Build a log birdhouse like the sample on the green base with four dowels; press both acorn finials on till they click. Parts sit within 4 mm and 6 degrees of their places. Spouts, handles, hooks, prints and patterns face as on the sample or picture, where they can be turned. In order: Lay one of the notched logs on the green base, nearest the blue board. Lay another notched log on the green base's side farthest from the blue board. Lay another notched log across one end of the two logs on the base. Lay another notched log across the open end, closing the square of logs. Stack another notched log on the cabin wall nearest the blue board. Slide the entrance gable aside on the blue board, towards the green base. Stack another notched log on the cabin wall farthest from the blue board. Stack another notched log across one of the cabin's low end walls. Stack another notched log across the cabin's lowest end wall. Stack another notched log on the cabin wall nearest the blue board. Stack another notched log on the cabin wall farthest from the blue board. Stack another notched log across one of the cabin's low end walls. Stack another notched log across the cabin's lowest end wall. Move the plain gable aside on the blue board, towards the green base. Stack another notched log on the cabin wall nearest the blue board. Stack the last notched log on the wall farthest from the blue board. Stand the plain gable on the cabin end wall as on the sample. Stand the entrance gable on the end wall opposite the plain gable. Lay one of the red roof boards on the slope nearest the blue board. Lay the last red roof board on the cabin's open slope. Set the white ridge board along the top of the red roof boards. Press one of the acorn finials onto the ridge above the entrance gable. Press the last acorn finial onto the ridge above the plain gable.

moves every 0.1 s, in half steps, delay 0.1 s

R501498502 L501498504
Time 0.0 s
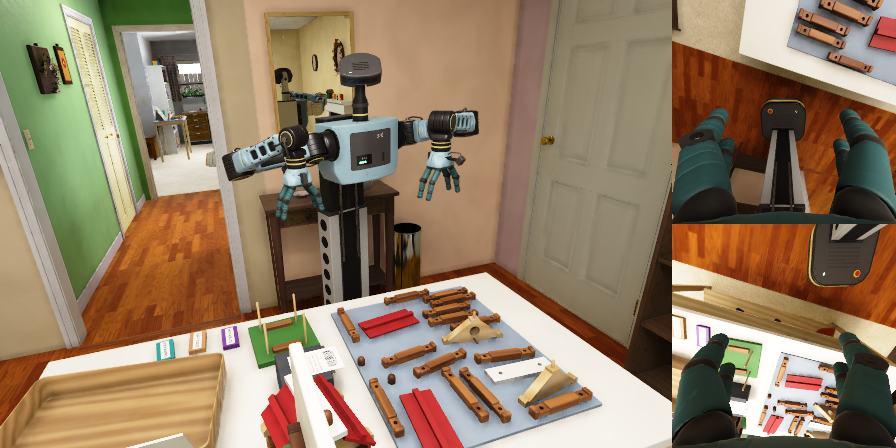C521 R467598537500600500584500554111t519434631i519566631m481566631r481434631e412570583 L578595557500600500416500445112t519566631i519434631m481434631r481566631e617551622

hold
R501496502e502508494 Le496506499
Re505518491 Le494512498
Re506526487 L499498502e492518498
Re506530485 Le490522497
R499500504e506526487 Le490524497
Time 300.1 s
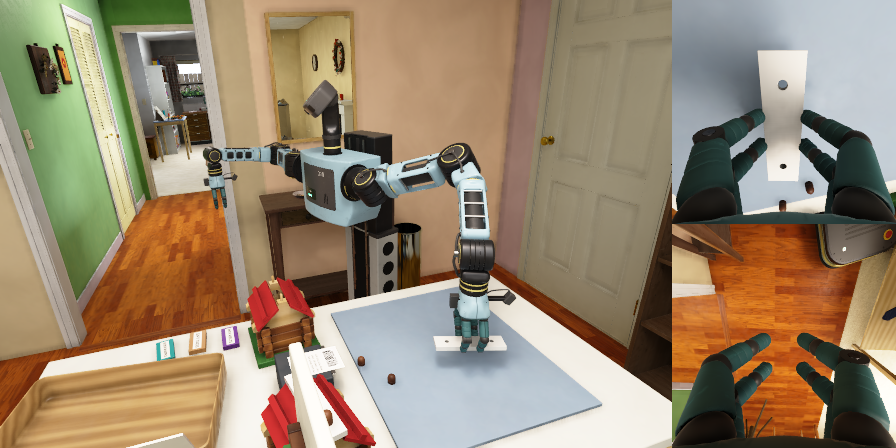C521 R364630667500600501533500405026t518479631i519521631m481522631r481479631e431585703 L563648441500600500486500401034t518523630i519474631m481474631r481524630e578561509

L342450545501548502500e492486498
L344452546501548502500e489496487
L344452546501548502500
L343452548502548501500
L343452548502550501500
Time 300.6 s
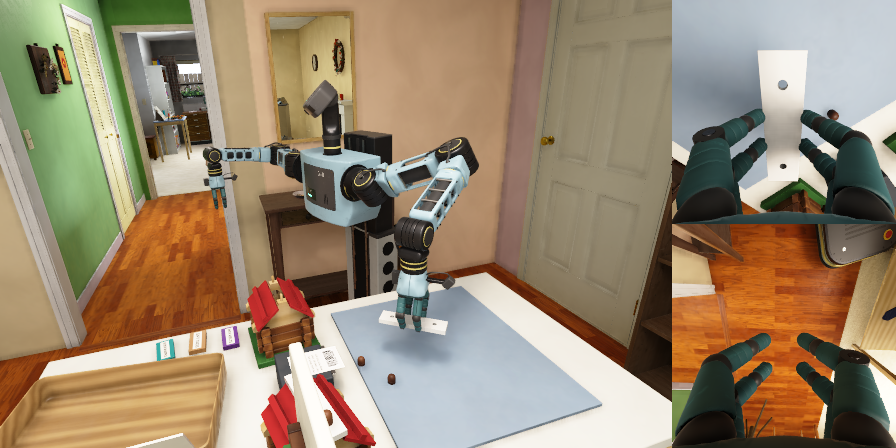C521 R364630667500600500533500405026t518479631i519521631m481522631r481479631e431586703 L532638449500600500454500411034t518523630i519474631m481474631r481524630e575559506

L342452547501550502500
L342452545501548502500
L344452546501548502500
L344452546501548502500
L346452546501548502500
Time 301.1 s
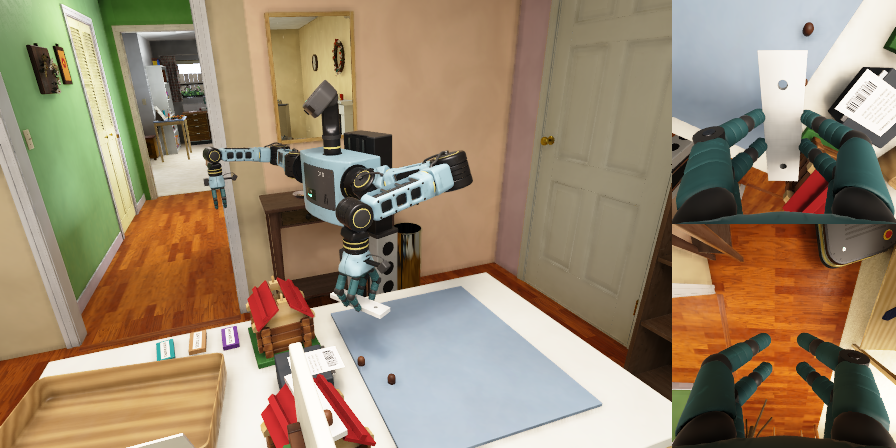C521 R364630667500600500533500405026t518479631i519521631m481522631r481479631e431586703 L500628459501600500427501432034t518523630i519474631m481474631r481524630e566569491

L348454545501546502500e372656400
L360462542501542502500e358644421
L375470538501538502500e360602444
L400480532499532502500e383556465
L428488526499524502500e422524480
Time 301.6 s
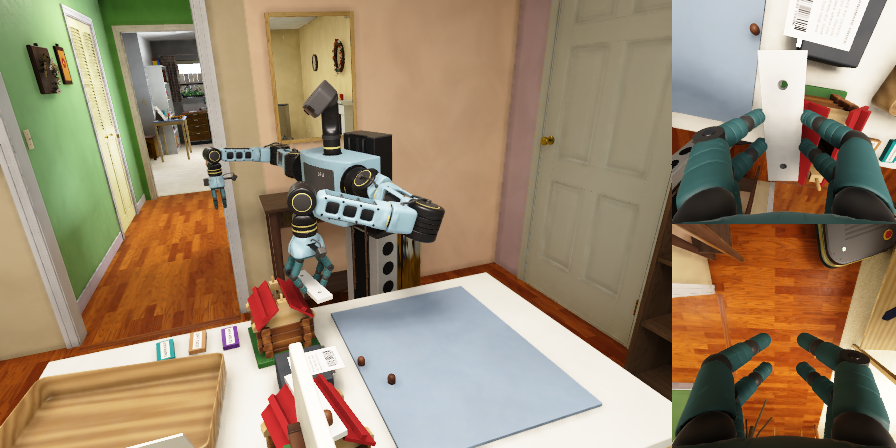C521 R364630667500600501533500406026t518479631i519521631m481522631r481479631e431585703 L472621466500600501410501456034t518523630i519474631m481474631r481524630e541593476

L458494517
hold
hold
hold
hold
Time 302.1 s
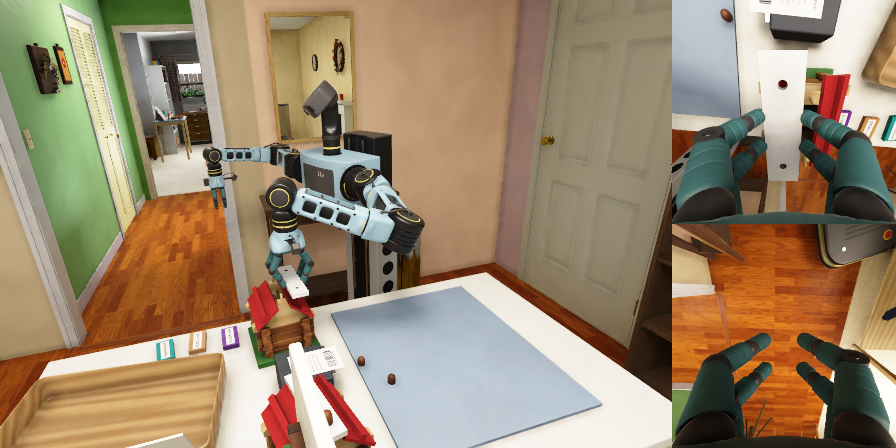C521 R364630667500600500533500405026t518479631i519521631m481522631r481479631e431586703 L465620469500600501407500464034t518523630i519474631m481474631r481524630e535594475

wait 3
L502500499
hold
hold
Lt501470486i500548469m500548469r500455472
L504498501
hold
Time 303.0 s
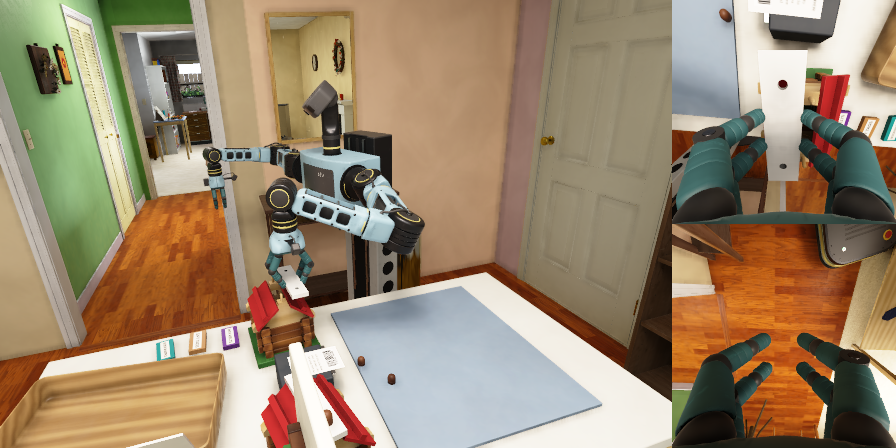C521 R364630667500600500533500405026t518479631i519521631m481522631r481479631e431586703 L465620469500600501407500464034t519523630i519474631m481474631r481524630e535594475

hold
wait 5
L489500503500502500500e484500498
L476500506500504500500e474496495
L460500510500506500500e460494493
L451500511500506500500e452492493
